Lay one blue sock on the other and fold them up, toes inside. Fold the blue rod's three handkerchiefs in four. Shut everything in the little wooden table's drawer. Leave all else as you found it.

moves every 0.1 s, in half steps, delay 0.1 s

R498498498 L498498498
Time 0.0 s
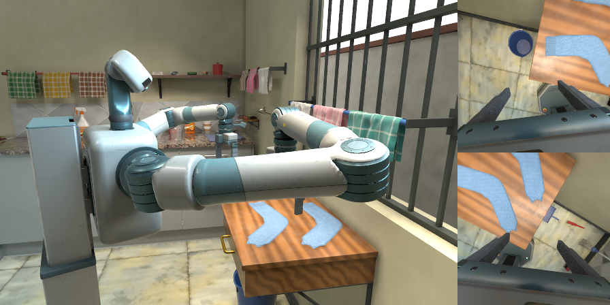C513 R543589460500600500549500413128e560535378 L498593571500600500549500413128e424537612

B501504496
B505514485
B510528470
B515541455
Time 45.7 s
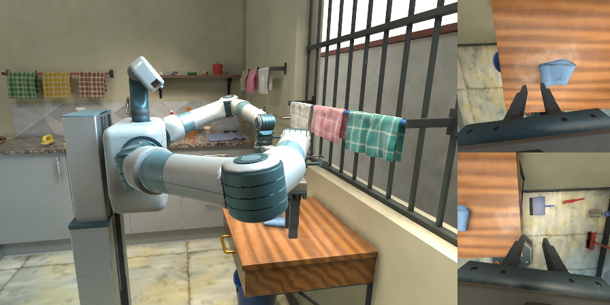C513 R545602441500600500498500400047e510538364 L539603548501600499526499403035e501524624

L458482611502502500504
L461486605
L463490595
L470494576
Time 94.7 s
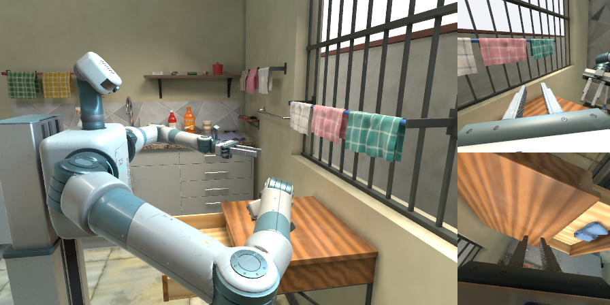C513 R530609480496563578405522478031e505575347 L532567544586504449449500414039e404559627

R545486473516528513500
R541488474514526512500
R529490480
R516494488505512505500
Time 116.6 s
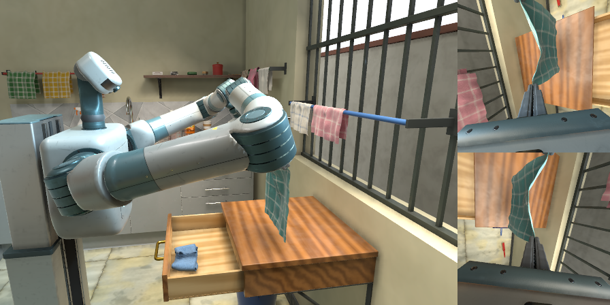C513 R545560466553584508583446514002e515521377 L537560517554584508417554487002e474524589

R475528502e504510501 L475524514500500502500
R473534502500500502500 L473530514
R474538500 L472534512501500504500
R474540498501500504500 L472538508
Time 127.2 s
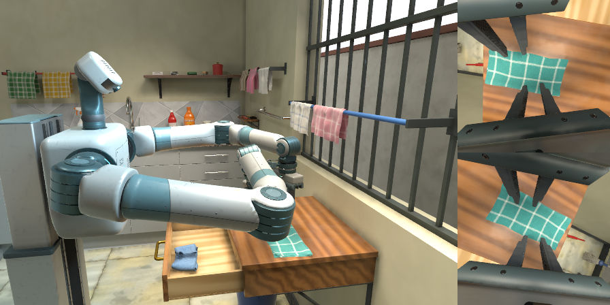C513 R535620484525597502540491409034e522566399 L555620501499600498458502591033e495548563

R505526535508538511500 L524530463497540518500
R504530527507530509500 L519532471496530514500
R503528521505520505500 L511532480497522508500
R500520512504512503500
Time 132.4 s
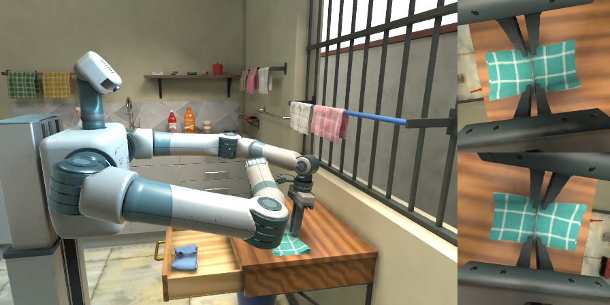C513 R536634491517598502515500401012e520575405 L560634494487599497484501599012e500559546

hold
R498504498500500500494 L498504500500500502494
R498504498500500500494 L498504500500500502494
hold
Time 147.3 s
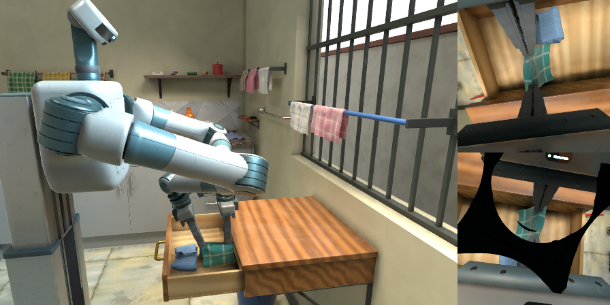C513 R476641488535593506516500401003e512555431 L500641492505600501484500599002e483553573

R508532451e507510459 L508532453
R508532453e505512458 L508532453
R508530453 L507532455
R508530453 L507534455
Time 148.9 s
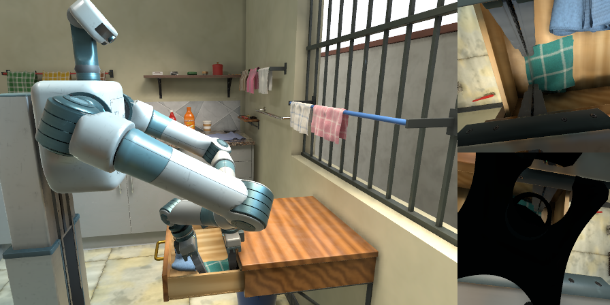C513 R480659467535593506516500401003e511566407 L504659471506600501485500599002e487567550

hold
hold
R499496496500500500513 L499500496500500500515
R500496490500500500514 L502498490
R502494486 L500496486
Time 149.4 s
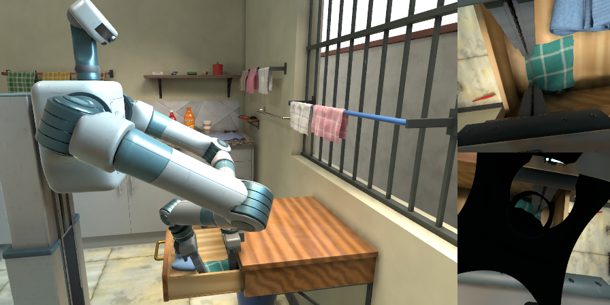C513 R480659467535593506516500401011e511566407 L504659471506600501485500599016e487567550

R502494486 L500492486
R500490488 L500490488
R500488490 L500488490
R497486491 L499486492
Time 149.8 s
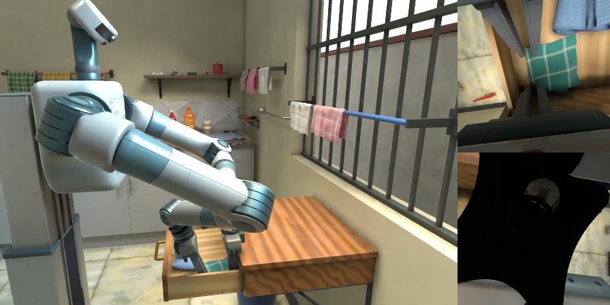C513 R481658465535593506516500401017e512565405 L504659469506600501485500599017e487567548

R497484493 L497484493
R497484495 L497482495
R496484497e506488503 L496482497
R494478499e507484505 L496476499
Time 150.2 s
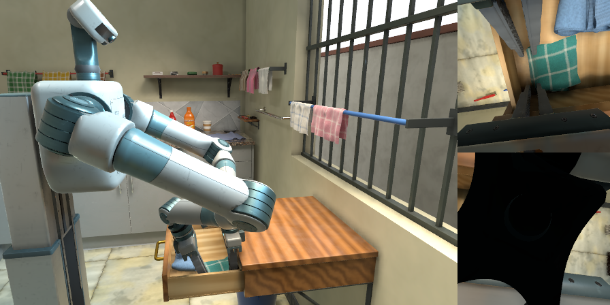C513 R481656464535593506516500401017e512564404 L504657468506600501485500599017e488566548

R494470499 L494470499
R492458499 L492458499
R494450499 L488450498
R494442499 L490442498
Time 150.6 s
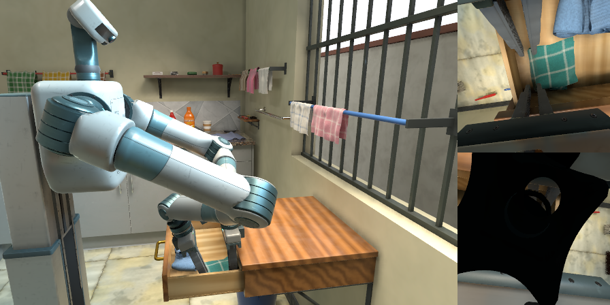C513 R480652464535593506516501401017e513562404 L503653467506600501485500599017e489564548

R496438499498500498500e515464510 L490438498500498498500
R496432501498498498500e516458517 L492432501500494498500
R497426504496496497503e519450521 L492428501500492498503
R497424504496494497500e517450521 L491424503501492496500
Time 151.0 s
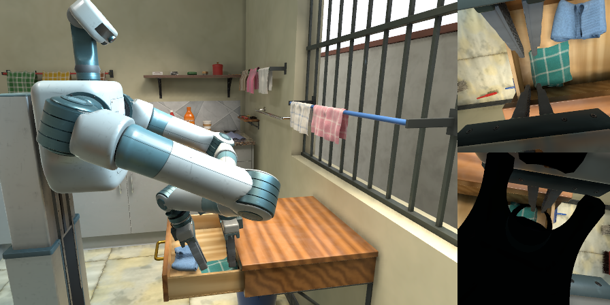C513 R479643464536593506516500401017e515557406 L502644467506600501484500599017e491560549

R497424504496492497500e517446519 L493422503501490496503
R498428502495488495500 L495428507499484494500
R502434500491482494500 L498432512499476492500
R507438495489474494500 L502440523498468489500
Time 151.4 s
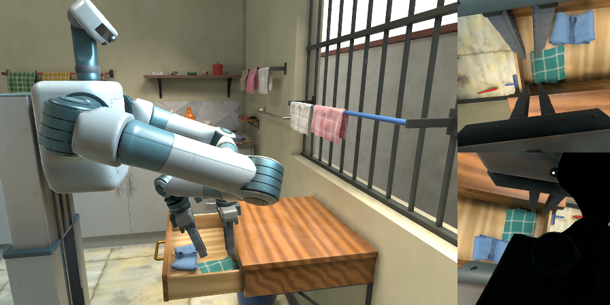C513 R479632464537593506520498402020e518550409 L501633468509600501478501598021e492554551

R514442490485468494504 L505444533496464487503
R523446485485464492500 L509446544496460485500
R527450482485462492500e517414493 L512448553497458483500
R532454479485462492500 L515452557497456483500
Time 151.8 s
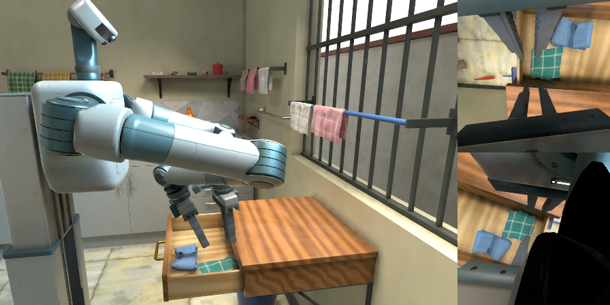C513 R481624464539592505532492406024e520540411 L502625471513599501464504593024e492551555

R536456477483462491503 L519456560495456483503
R540460480481460491500 L519460556493456483500
R546464481479458491500 L521462556491456480500
R550466482480456489500 L522464554489456480500
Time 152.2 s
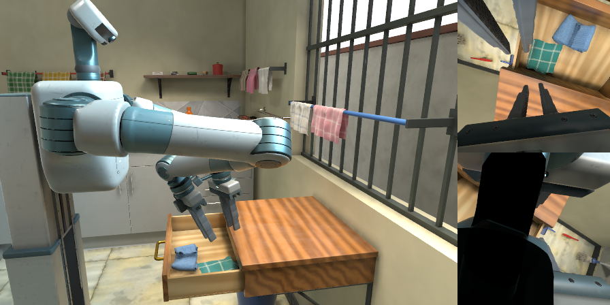C513 R487616460542591506552482417027e522527409 L505617481523597503442511581027e489549563

R554466478478456488500 L524466552487456478500
R560466477478456486500e501408470 L526468553488456476500
R567468476478456486503e497406465 L528468553488456476503
R577470476478456486500e494418450 L532470554486456475500
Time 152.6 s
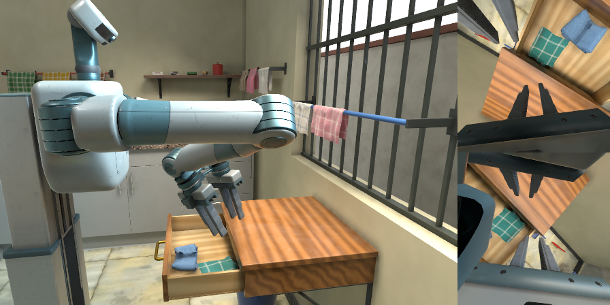C513 R495611457546589506568470434027e523515406 L509612489533594503427523564027e485549571

R581472476478456486500e493448428 L534472554486456475500
R581476476478460488500e493474414 L533476550487458478500
R576480478482464489500e492492412 L532480544489462480500
R562486481485470492500e492502424 L525486534492470485500
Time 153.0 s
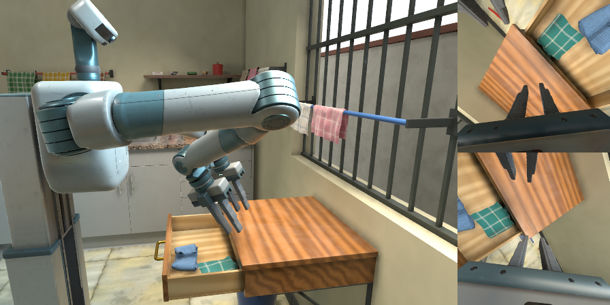C513 R505608454550586507578459452030e522505397 L513608496542591504419536546030e481550578

R545490487491478493500e493506442 L516490525494478489500
R526494492e496504461 L508492515
Re497504481 L503494509499494496500
R502498498498498498500
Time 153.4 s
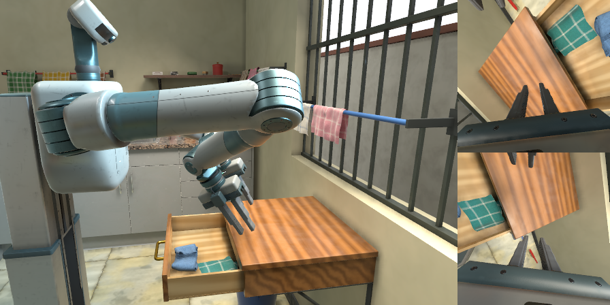C513 R515606452552585508582452469030e521505387 L518606502549587508416544530030e478551581

hold
R498498500
hold
B500501500
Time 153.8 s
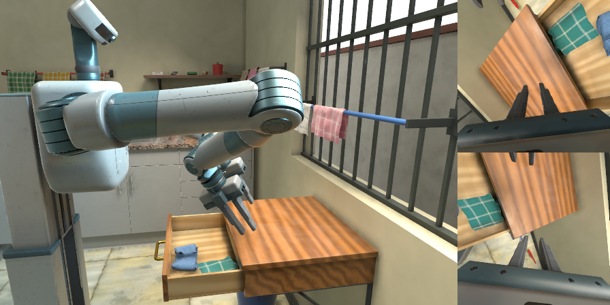C513 R516606451553584508582452470030e521505387 L518606502549587508416545530030e478551581

B500508500
B501521500
B501537500
B502550500
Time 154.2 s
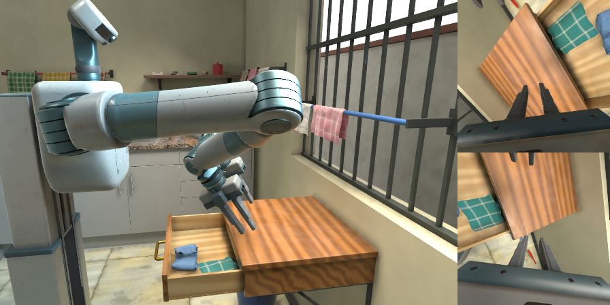C513 R515606454553584509582452470030e520505390 L518606504549587508416545530030e478551584

B502559500
B503562499
B502560499
B502553500
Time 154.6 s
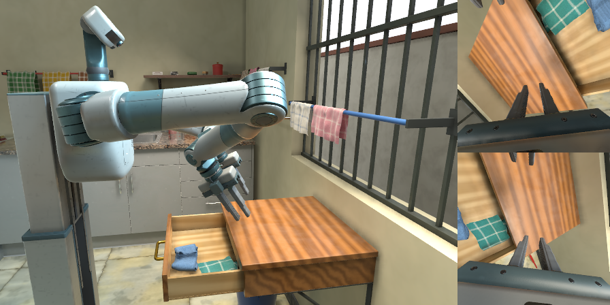C513 R512606478553584508582451470030e518505413 L515606529549587508416545530030e475551607

B501542500
B501528500
B500513500
L499498492
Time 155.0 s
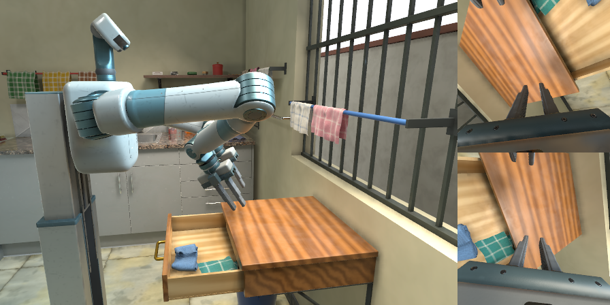C513 R510606496553584508582451470030e515505430 L512606547549587507416545530030e473551625

hold
hold
hold
hold
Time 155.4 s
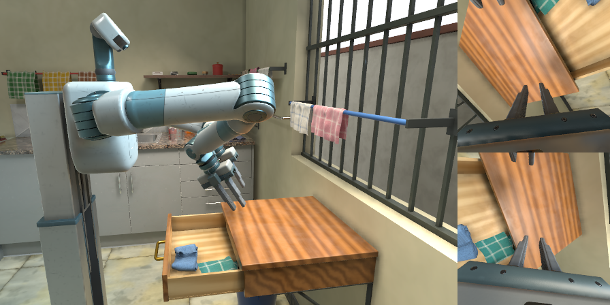C513 R510606495553584508582452470030e515505431 L512606546549587508416545530030e473551625

hold
hold
hold
R506496501499498496500 L504496501499498496500
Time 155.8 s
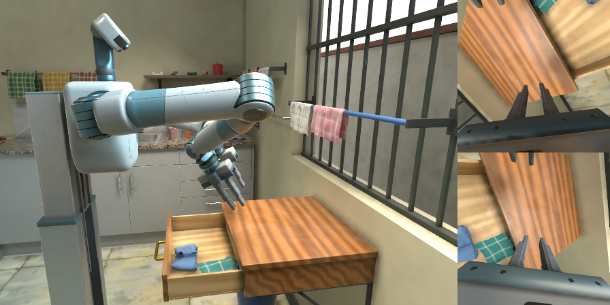C513 R510606497553584508582451470030e515505431 L512606547549587508416545530030e472551626

R517494507497496491500 L511494506497496491500
R540490515494492485500e502514500 L524492516494492485500
R561488522490488476500e505520507 L535488522492488476500
R581482527487484470500e504524511 L550482528487484468500
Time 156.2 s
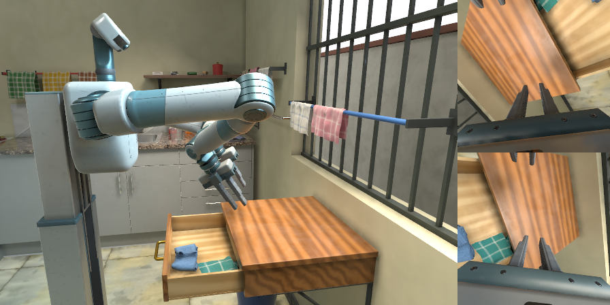C513 R511605497555583508581449471030e515505432 L513606547551586508417547529030e472552627

R592478531484480463500e504534515 L560478532484480461500
R598474534482478459500 L566474533483478457500
R600472534483476457500e504528513 L568472533483476455500
R598470532481476454500e505530509 L568470529483476453500
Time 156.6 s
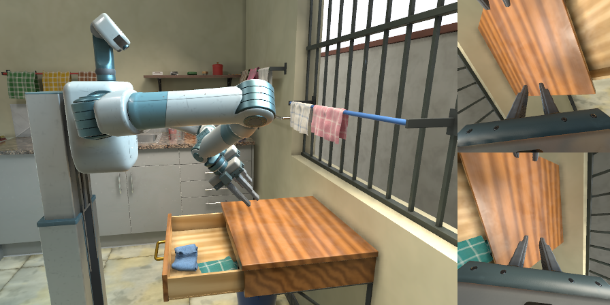C513 R526603501568573508573434484030e516509434 L522603552566575507425564516030e467554631

R595470525483476455500e500542498 L569468527483476453500
R590468522483478455500e500552486 L567470523483478455500e480536501
R586466518485480455500e498558475 L570466519485478453500e487534494
R583464515491486452500e499558482 L570464515491484452500e493520491
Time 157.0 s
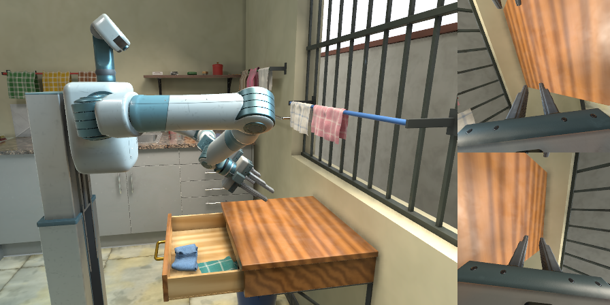C513 R539599506580559511559419498030e516514435 L532599556579561510439579503030e463559633

R577464510498492449500e496566487 L569464513498492449500e489528490
R571464511504496448500e495572491 L567464511504496448500e493526491
R569460511507498446500e493578491 L567462511507500446500
R565458510508500447500e491578491 L567458511508500447500
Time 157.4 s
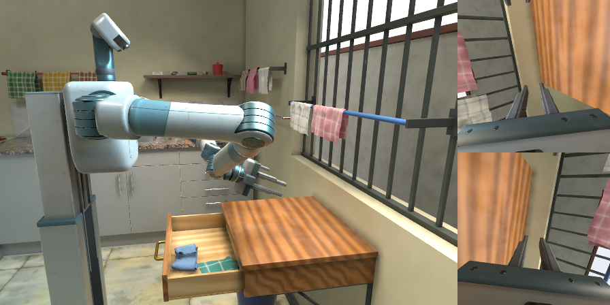C513 R552594508591538514538408506030e516523433 L543594559591540514460592494030e462563631

R564456508508500447500e488582488 L565456508508500447500
R562454508510500447500e487576492 L565454508508502447500
R560454507508500447500e485576494 L564452508510502447500
R560452507508500447500e484574499 L563450510510500447500
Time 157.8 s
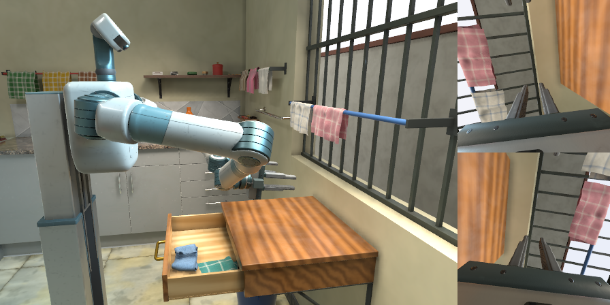C513 R564587510599508515508400501030e514535431 L555587561598509516491600498030e462566629

R560450507508500447500e484570501 L562448508508500447500
R560448507508500447500e484566510 L562446508508500447500
R560446507508498447500e487556520 L559442509508502447500
R557442509508498449500e486556524 L559436509510502447500
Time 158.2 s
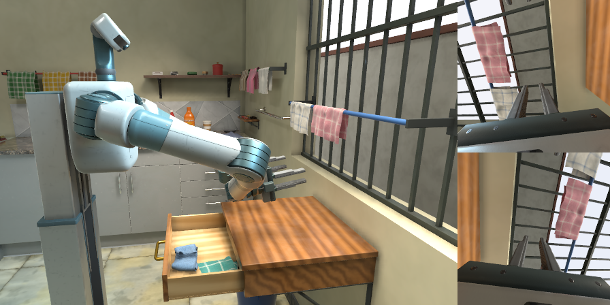C513 R572581511597483515483401497030e512546431 L564581562598485516515599502030e464569625

R557442509506498448500e488550535 L557432509510500447500
R555438509506500448500e490544547 L558430507508500447500
R555438509506500448500e494530562 L556428507508500447500
R552440506508500453500e497524572 L552430506508500451500
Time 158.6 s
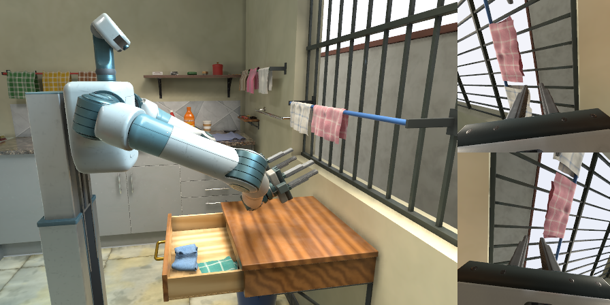C513 R583571513587453514454412493030e510553436 L574571564588454514545589507030e468569618

R545444507507500457500 L543434507507500457500
R534454505505500466500 L532448505505500466500
R522466503504500476500 L522460503504500476500
R510478502 L510474502
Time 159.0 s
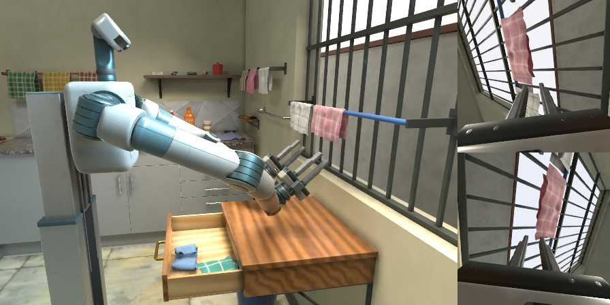C513 R591563514574433512434426490030e510556446 L582561565574434512566575510030e475569608

R504488501
hold
hold
hold
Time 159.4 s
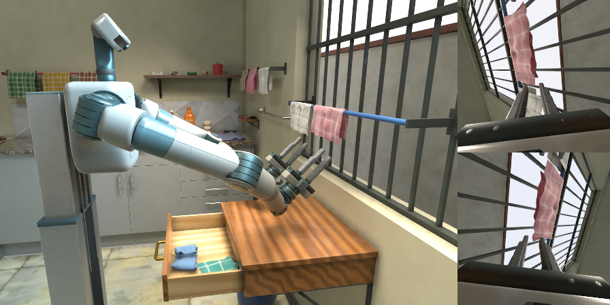C513 R593561515570429511430429489030e509557449 L584558565570429511570571511030e476568605

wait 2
R498494500 L500494500
R500488500 L504490501
R506480501 L510482504
R512472502 L515474504
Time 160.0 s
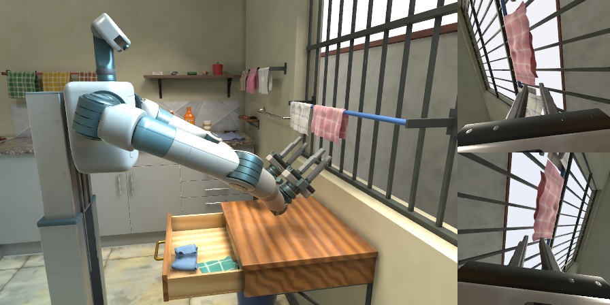C513 R593560515570429511430429489030e509557449 L584558565570429511570571511030e476568605

R518466503 L521468505
R522462503 L525462506
R526462504 L530462505
R530462505 L532462505
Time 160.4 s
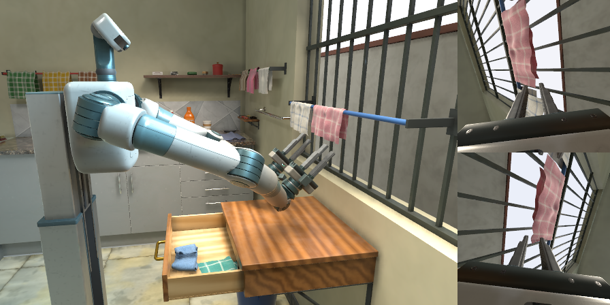C513 R596555515570429511430429489030e510555449 L588553566570429511570571511030e478566605

R528464504 L530464505
R522466503 L524466504
R512470502 L514470502
R504476501 L506476501
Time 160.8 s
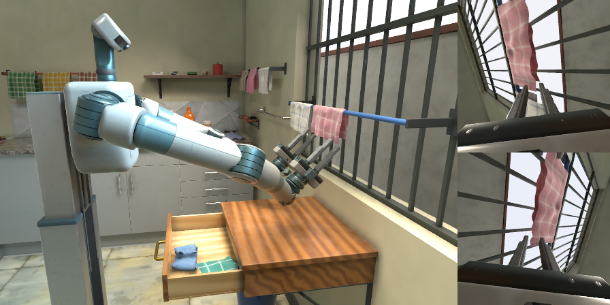C513 R601550516570429511430429489030e511552450 L593548567570429511570571511030e480563604

R500484500 L500484500
hold
hold
L498496500
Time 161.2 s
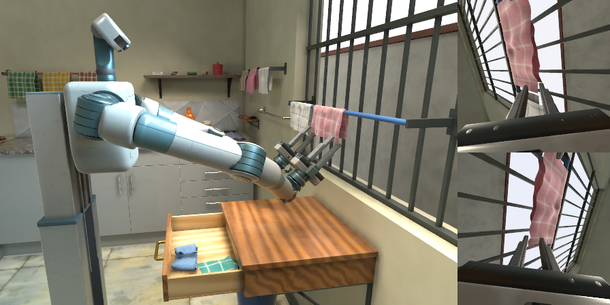C513 R601548516570429511430429489030e512550450 L594546567570429511570571511030e480562604

hold
hold
hold
hold
L496498501
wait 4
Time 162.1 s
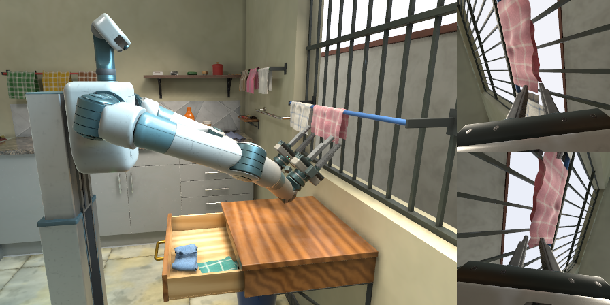C513 R601548516570429511430429489030e512550450 L593546568570429511570571511030e480561605

R498496498500500500495 L498496498500500498495
R498494500500500500490 L498494498500500498490
hold
R498494500500500500493 L498494500500500500492
L498494500
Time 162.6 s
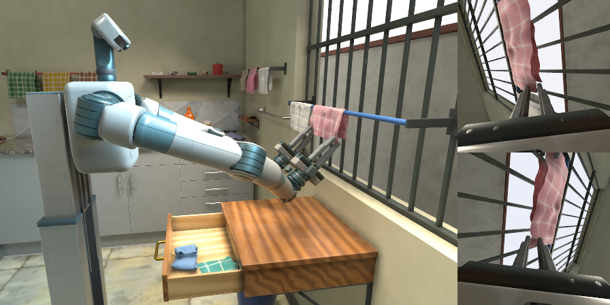C513 R601548516570429511430429489020e512550450 L594546567570429511570570511020e480561604

R498494498500500500494 L498494500500500500494
R498494498500500500494 L500494498500500500494
L500494498500500500495
hold
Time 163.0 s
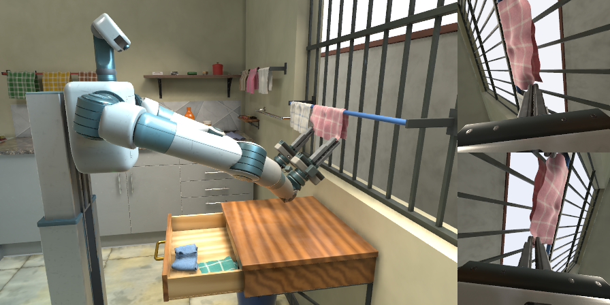C513 R601548516570429511430429489008e512550449 L594545567570429511570571511002e481561604

hold
L496496499
hold
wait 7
R498496500500500500504
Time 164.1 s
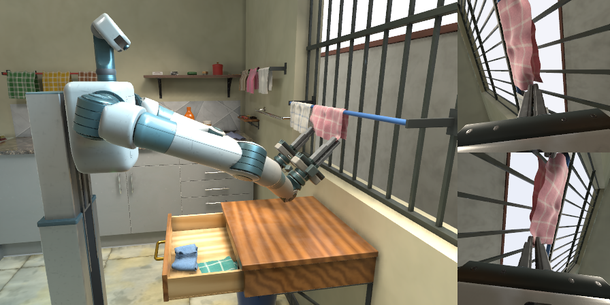C513 R602547516570430511430429489008e512550449 L594545567570429511570571511002e481561604

R498498500500500500516
R500498500
hold
R500498500
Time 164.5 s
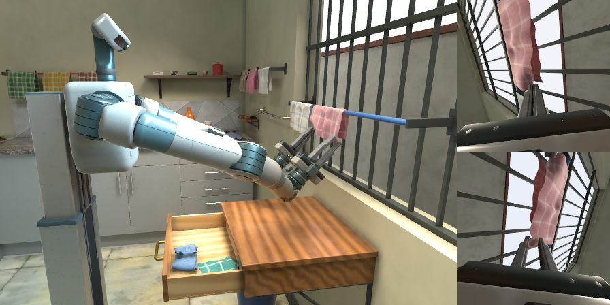C513 R602547516570430511430429489024e512550449 L594545567570429511570571511002e481561604

R502496500
hold
R502494500500500498497
R498494500
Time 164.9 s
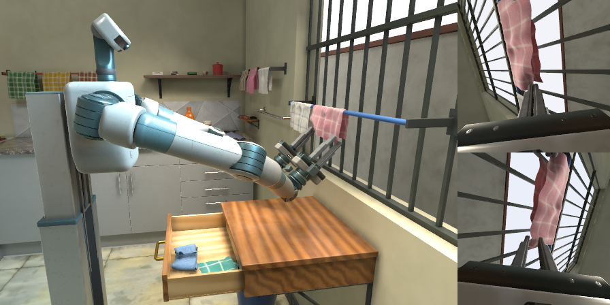C513 R602547516570430511430429489022e512550450 L594545567570429511570571511002e481561604

R496496499500500500496
R492496499e503498509
R492496499500500500495
R492496499
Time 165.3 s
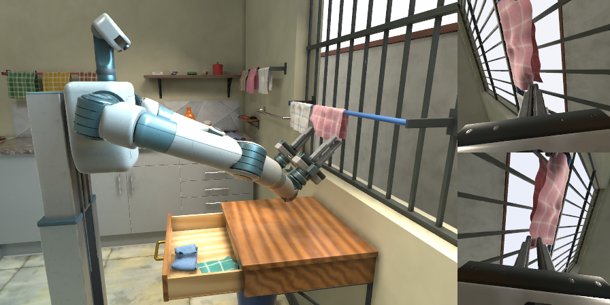C513 R602547516570429511430429489011e512550450 L594545567570429511570571511002e481561604

R492498499500500500497
R490498498
hold
R492496497
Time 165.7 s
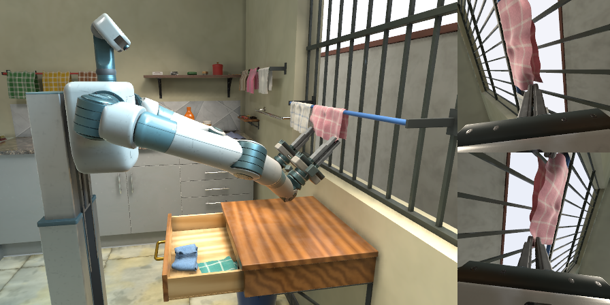C513 R601547516570430511430429489009e512549450 L594545567570429511570571511002e481561604

R492496497
hold
hold
hold
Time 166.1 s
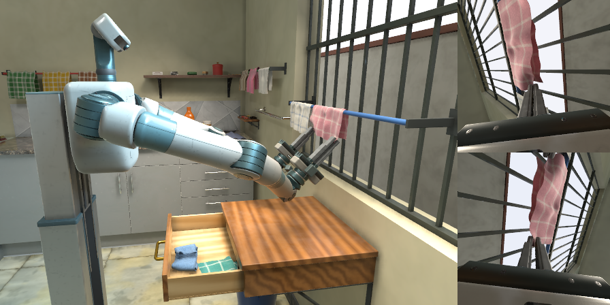C513 R601547516570429511430429489009e512549449 L594545567570429511570571511002e481561604

hold
R494494499500500502500 L492496499502500502500
R488492498499500504500 L488496498501500504500
R479486495500500510500 L476492496498500510500e491488529
R469482493499500516500 L466488495497502516500
R461476492497500522500 L457484493497502522500
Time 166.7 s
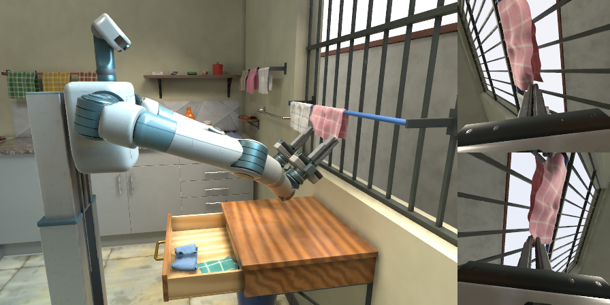C513 R600547516571431511432428489009e513548447 L593545567571431511568572511002e480561606

R455470491496500526500 L448480494496500526500
R451464492496500526500 L447476492496500526500
R451460492496498528500e505446440 L447472492496500528500
R451458492496498528493e505442446 L449466490498502528500
